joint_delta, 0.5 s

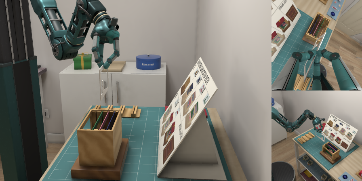R joints 23 33 109 8 -93 130, 557 -251 279, 17 -49 -85, -95 -32 0, 0, tips 0 -9 151, 5 3 151, -5 3 150. Torso joints 777. Camera 1097 -1142 503, -41 87 -29, 91 42 -1

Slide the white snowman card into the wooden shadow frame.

R610611274583602398547t501534474i465479461m534477464
